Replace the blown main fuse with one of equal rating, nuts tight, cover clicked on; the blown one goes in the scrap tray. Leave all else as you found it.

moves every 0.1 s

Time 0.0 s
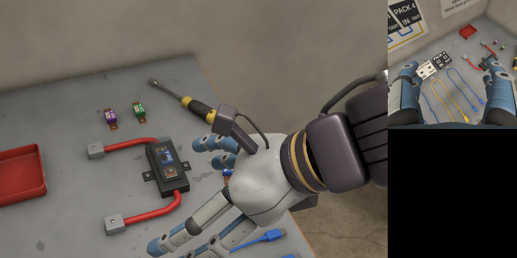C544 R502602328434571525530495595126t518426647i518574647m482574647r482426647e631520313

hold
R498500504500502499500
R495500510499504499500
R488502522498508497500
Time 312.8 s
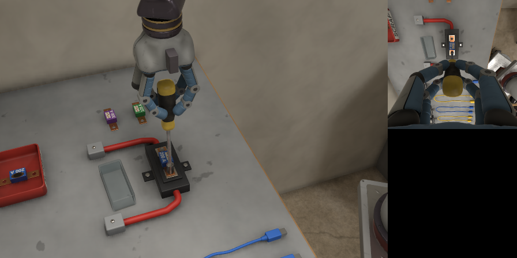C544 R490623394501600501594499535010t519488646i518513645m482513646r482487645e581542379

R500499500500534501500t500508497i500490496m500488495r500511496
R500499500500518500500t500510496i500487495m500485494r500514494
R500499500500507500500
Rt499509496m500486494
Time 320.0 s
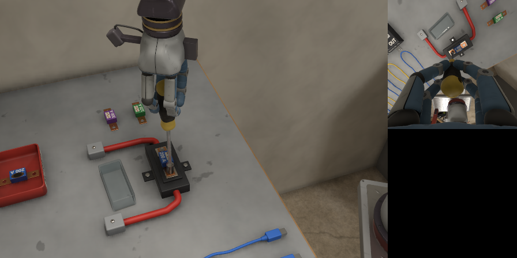C544 R490623394500600500532500595004t519489645i518509645m482512645r482490645e581542379

R500499500500562500500t499504498i500496498m500494497r500504498
R500500500500562500500t499502499i500498499m500496498r500502499
R500500500500560500500t499501500i501499500m501498499r501500500
R500499500500549500500r501501500
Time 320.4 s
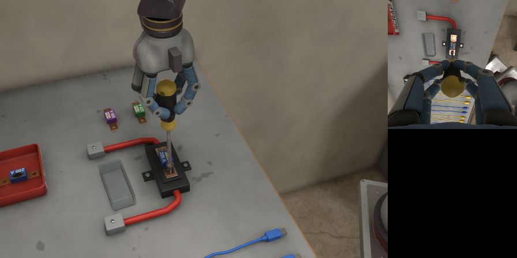C544 R490623394500600500594500535006t518488646i518510645m482513645r482489645e581542379

R500499500500534500500t500504499i501497499m501495499r501504499
R500500500500518500500t500503499r501503499
R500500500500507500500t500502499i501499499m501497499r501501499
Rt500501499i501500500m501498499r501500500
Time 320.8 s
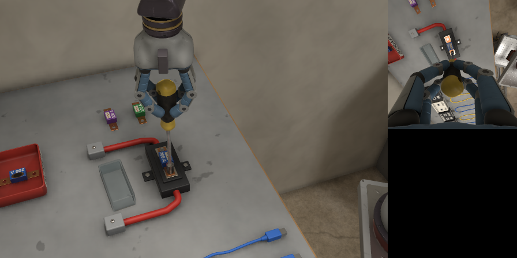C544 R490623394500600500600500503006t519488646i518510645m482513646r482489645e581542379

Rt499500500i501501501m501500500r501499501
Rr501499501
Rt500501500i501499500m501499500r501501500
Ri501500500r501500500
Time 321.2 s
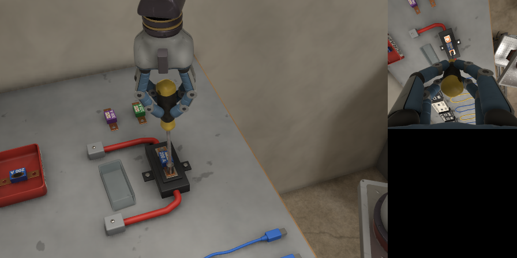C544 R490622394500600500600500503008t518487646i518511646m482513646r482488646e581542379

R500500500500499500500t500501500m500499500
Rt500499500m500501500
R500500500500496500500i500501500r500499500
R500500500500492500500t500498500i500502500m500501500r500498500
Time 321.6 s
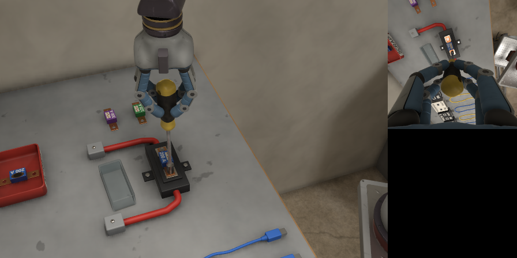C544 R490622394500600500600500506008t519487646i518511646m482514646r482488646e581542379

R500500500500481500500m500502500
R500500500500469500500t500496500i500504500m500504500r500496500
R500500500500455500500t500494500i500509500m500507500r500493500
R500500500500445500500t500494500
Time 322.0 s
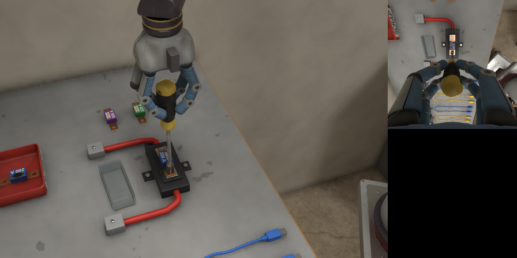C544 R490622394500600500588500547017t519482646i518515646m482518646r482484646e581542379

R500500500500440500500r500495500
R500500500500438500500i500503501r500497501
R500500500500438500500
R500500500500438500500
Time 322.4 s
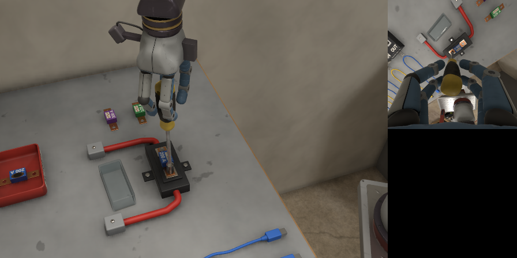C544 R490622394501600500520500598027t519479646i518522647m482521646r482479647e581542379

R500500500500438500500
R500500500500439500500
R500500500500439500500
R500500500500438500500
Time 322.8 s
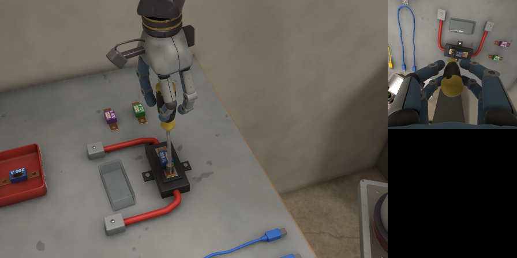C544 R490622394501600500437500577027t519479646i518522647m482521646r482478647e581542379

R500500500500438500500
R500500500500438500500
R500500500500439500500
R500500500500439500500
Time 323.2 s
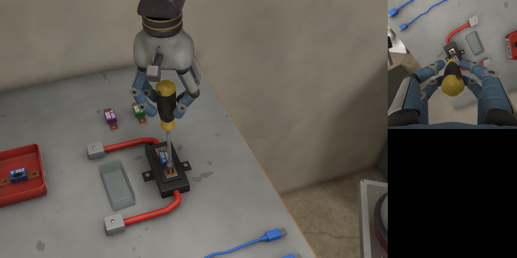C544 R490622394500600500400500499027t519479646i518522647m482521646r482478647e581542379

R500500500500438500500
R500500500500438500500
R500500500500438500500
R500500500501438500500
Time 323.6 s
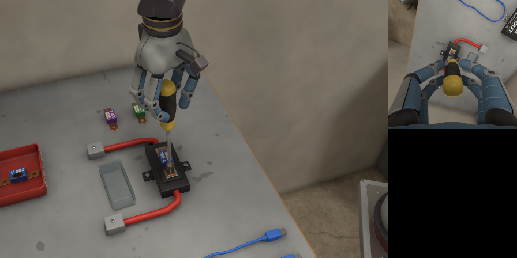C544 R490622394500600500430500429027t519479646i518522647m482521646r482478647e582542379

R500500500501439500500
R500500500500439500500
R500500500500438500500
R500500500500438500500
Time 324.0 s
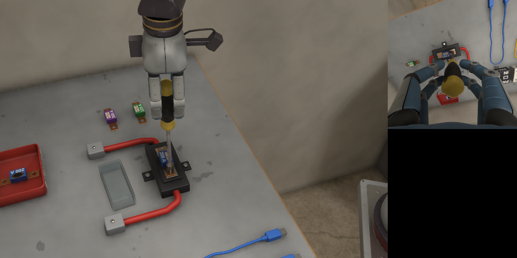C544 R490623394500600500522500403027t519479646i518522647m482521646r482478647e582542379

R500500500500438500500
R500500500500441500500
R500500500501452500500
R500500500501465500500
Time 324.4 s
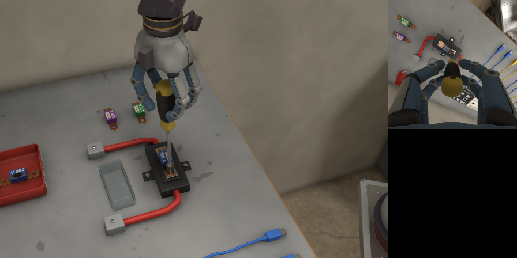C544 R490623394500600500586500449027t519479646i518522647m482521646r482478647e582542379

R500500500500481500500
hold
hold
hold
Rt500503501i500496500m500498501r500504500
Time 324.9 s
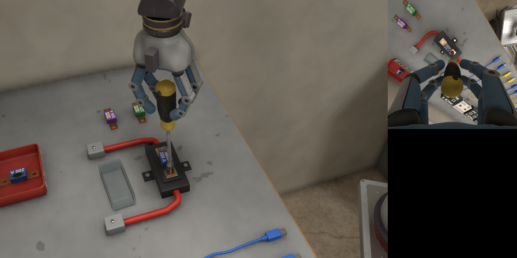C544 R490623394500600500594500465027t519479646i518522647m482521646r482478647e582542379

R500500500500501500500t500504501i500494500m500496501r500505500
R500500500500504500500t500505500i500494500m500496500r500505500
R500500500500508500500t500505500i500495500m500494500r500505500
R500500500500519500500t500505498i500494498m500494498r500506498
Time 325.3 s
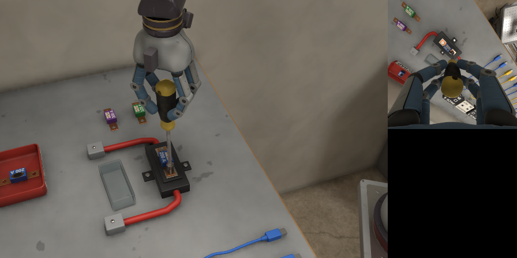C544 R490623394500600500591500459016t519484647i518516647m482517647r482484647e582542379

R500500500500531500500t500513494i500482492m500482492r500518492
R500500500500545500500t500501500i500499500m500499500r500501500
R500500500500555500500i500502501m500500501r500498501
R500499500500560500500t499505498i500495498m500492497r500506498
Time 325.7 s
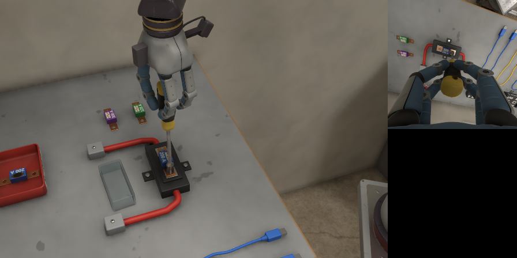C544 R490623394500600500552500415008t519487646i518511645m482514646r482488646e582542379

R500500500500562500500t499511495i500486494m500483493r500515494
R500500500500562500500t500508497i500490496m500488495r500511496
R500500500500562500500t500505498i500495498m500492497r500505498
R500500500499562501500t500503499i500499500m500495498r500502499
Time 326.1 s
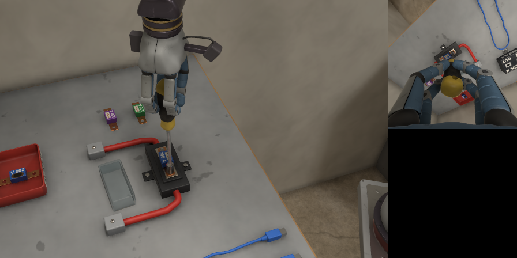C544 R490623394500600501466501406004t519488646i518508645m482512645r482490645e581542379

R500500500499562501500t499502499i500501500m500497499r500501500
R500499500500561500500t499501500i500501501m500498500r500499500
R500500500500561500500t499500500i500501501m500499500
R500500500500562500500i500502501r500498501
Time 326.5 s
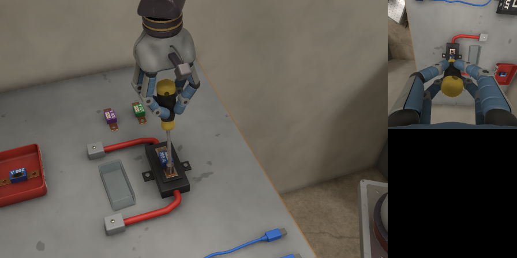C544 R490623394500600501406500467007t519487646i518510646m482514646r482489645e582542379

R500500500499562500500m500499500
R500500500499562500500t500500499i500503501
R500500500500562500500m500500499r500498500
R500500500500562500500t500501500m500500499
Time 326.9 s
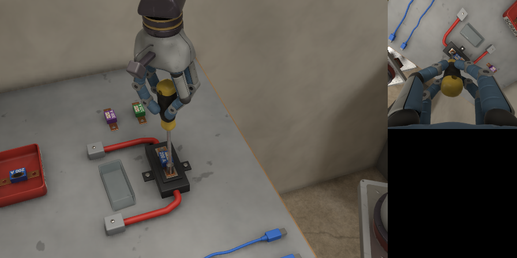C544 R490622394500600500410500543010t519486646i518512646m482514647r482488646e582542379

R500500500500562500500t500504499i500496498m500496498r500503499
R500500500500562500500t500508497i500490495m500489496r500509496
R500500500500561500500t500512495i500483492m500482492r500516493
R500500500500561501500i500487494m500484493r500514494
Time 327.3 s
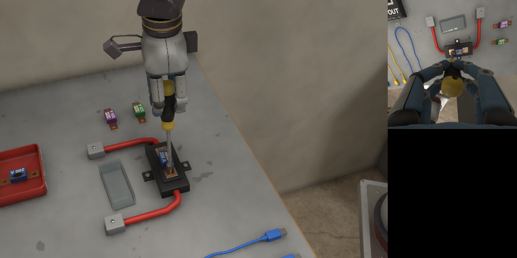C544 R490623394501600500488500599005t519488645i518509644m482512645r482490645e581542379

R500499500500562501500t499509496i500490496m500487494r500511495
R500499500500562500500t499507497i500493497m500490496r500508497
R500499500500562500500t499505498i500495498m500492497r500505498
R500499500500562500500t499504499i500497499m500494498r500503499
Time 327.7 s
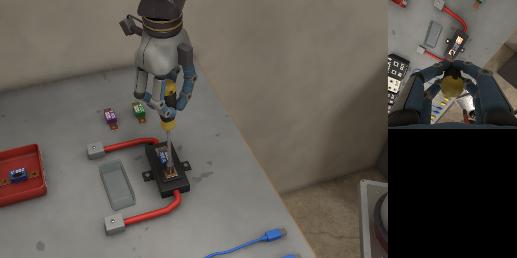C544 R490623394500600500561499579004t519488645i518509645m482512645r482491645e582542379

R500499499500559500500t499503499i500498500m500495498r500502499
R500500500500548500500t500503499i500499500m500496499r500501500
R500500500500535500500t500502499i500501500m500497499r500501500
R500500500500519500500t500501500i500501501m500498500r500499501
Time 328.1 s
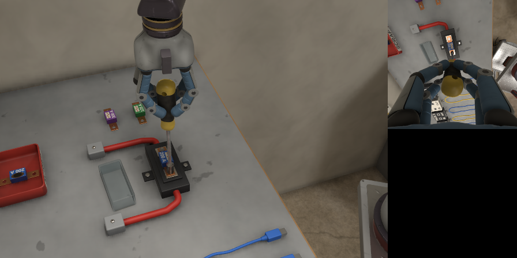C544 R490623394500600501600500509007t519488646i518510645m482513646r482489645e581542379

Ri500501501m500499500
R500500500500501500500t499501500i500501501
Rt499500499i500502500r500498500
Rm500499499
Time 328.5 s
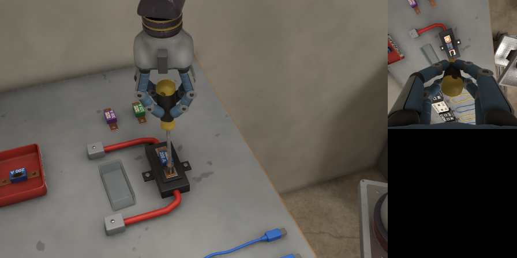C544 R490622394500600501600500503008t519487646i518511646m482513646r482489646e581542379

hold
Rt500501500m500501500
Rt500501500i500499500m500500501r500500501
R500500500500498500500t500500501i500499500r500500501
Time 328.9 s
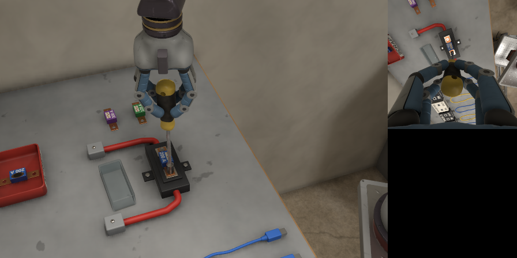C544 R490623394500600500600500504010t519486646i518512646m482514646r482488646e581542379

R500500500500496500500t500499500i500501500m500501500r500499500
R500500500500492500500t500499500
R500500500500482500500t500498500m500502500r500498500
R500500500500469500500t500496500i500503500m500504500r500496500
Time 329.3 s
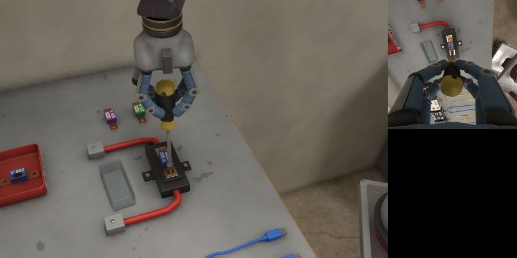C544 R490623394500600500597500523013t519484646i518513646m482515646r482487646e581542379

R500500500500455500500t499493500i500508500m500506500r500491500
R500500500500444500500m500506500
R500500500500439500500t500497500i500506501r500495501
R500500500500439500500r500498501
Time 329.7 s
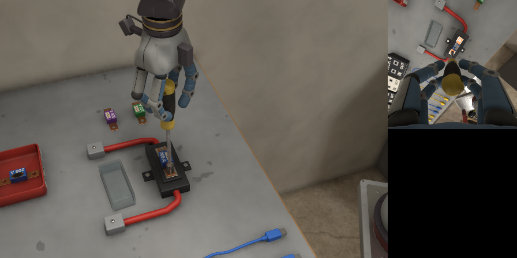C544 R490623394500600500560500580026t518478646i518520646m482521646r482479646e581542379

R500500500500439500500
R500500500500438500500
R500500500500438500500
R500500500500438500500
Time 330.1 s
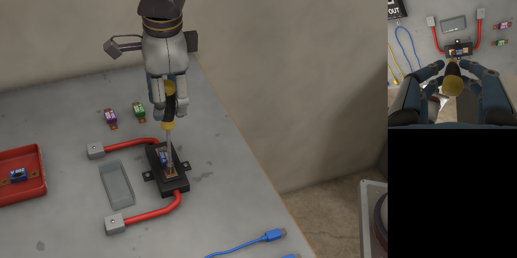C544 R490623394500600500465500594027t519478646i518521647m482522646r482479647e581542379

R500500500500438500500
R500500500500438500500
R500500500500439500500
R500500500500439500500
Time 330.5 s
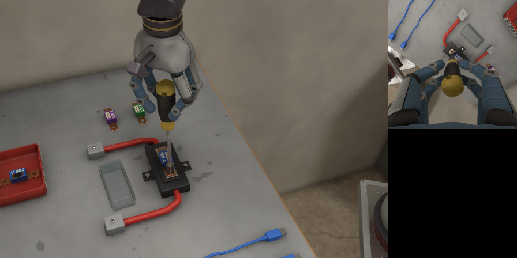C544 R490623394500600500405500532027t519478646i518521647m482522646r482479647e582542379

R500500500501438500500
R500500500501438500500
R500500500500438500500
R500500500500438500500
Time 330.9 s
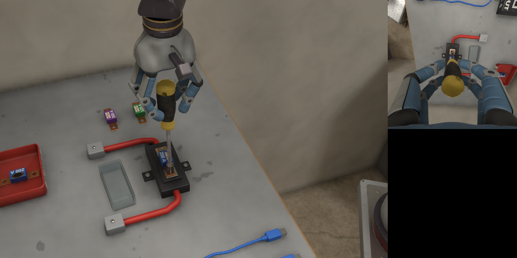C544 R490623394500600500416500446027t519478646i518521647m482522646r482479647e582542379

R500500500500438500500
R500500500500439500500
R500500500501439500500
R500500500501438500500
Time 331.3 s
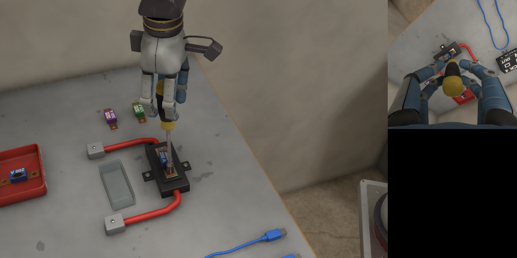C544 R490623394500600500489500401027t519478646i518521647m482522646r482479647e582541379

R500500500501438500500
R500500500500438499500
R500500500500438499500
R500500500500441500500
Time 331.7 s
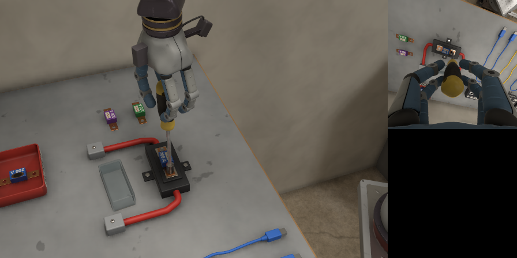C544 R490623394500600500571500429027t519478646i518521647m482522646r482479647e581542379

R500500500500452500500
R500500500500465500500
R500500500500481500500
hold
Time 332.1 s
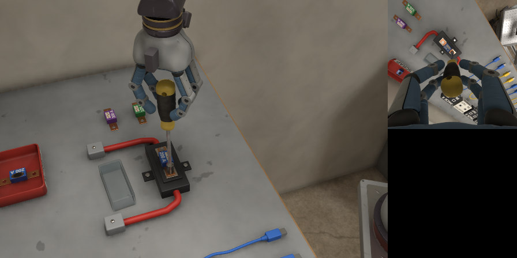C544 R490622394500600500594500465027t519478646i518521647m482522646r482479647e581542379

hold
hold
Rt500503500i500496500m500497500r500504500
R500500500500501500500t500505500i500495500m500496500r500505500
R500500500500504500500i500494500m500496500r500505500
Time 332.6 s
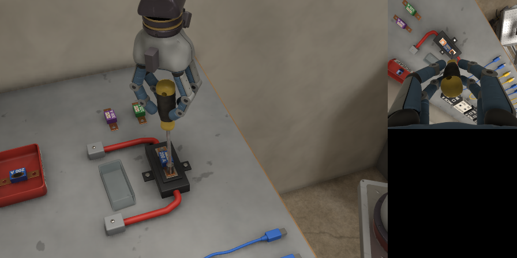C544 R490622394500600500593500464020t519482646i518518647m482519646r482482647e582542379

R500500500500508500500t500505500m500496500r500505500
R500500500500519500500i500497500m500496500r500503500
R500500500500531500500t500506498i500490496m500491497r500509496
R500500500500545500500t500513494i500478490m500480491r500521490
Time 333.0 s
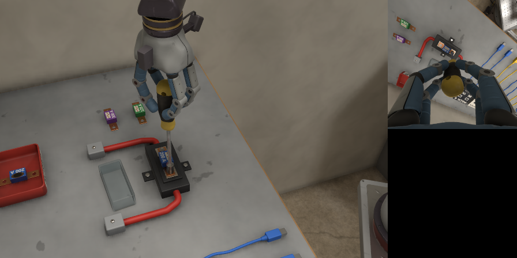C544 R490623394500600500576500435008t519488645i518512646m482512645r482487646e582542379

R500500500500555500500t500499501i500501500m500500501r500500501
R500499500500560500500t500497502i500500501m500503502r500500501
R500499500500562500500t499502499i500493497m500496499r500508497
R500500500500562500500t499508496i500485493m500488495r500515493
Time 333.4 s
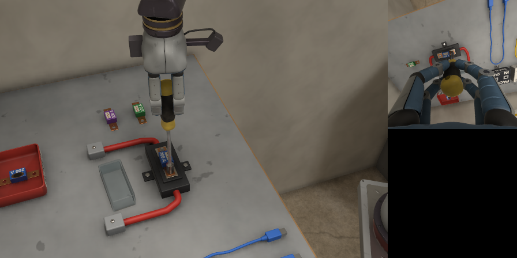C544 R490622394500600500510500401009t519488646i518513646m482511645r482486646e582542379

R500500500500562500500t500505498i500489496m500492497r500510496
R500500500500562500500t500503499i500492497m500496498r500508497
R500500500500562500500t500502500i500493498m500498499r500507498
R500500500500561501500t500501500i500495498m500499500r500505498
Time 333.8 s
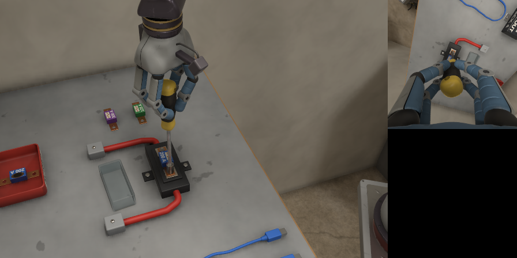C544 R490623394500600501422501438007t519489645i518512646m482510645r482487646e581542379

R500500500500561501500t500500501i500496499m500500501r500504499
R500500500499562500500i500497499r500503499
R500500500499562500500t500499500i500498499m500501500r500502499
R500500500500562500500
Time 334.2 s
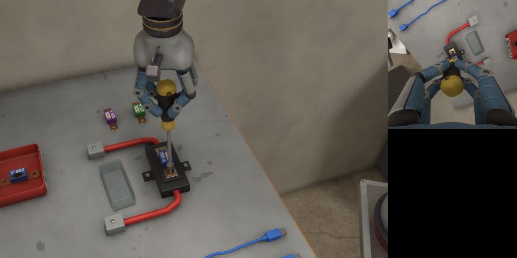C544 R490622394500600500402500522008t519488646i518513646m482511646r482486646e582542379

R500500500500562500500i500498500r500502500
R500500500500562500500r500501500
R500500500500562500500i500499500m500501501
R500500500500562500500
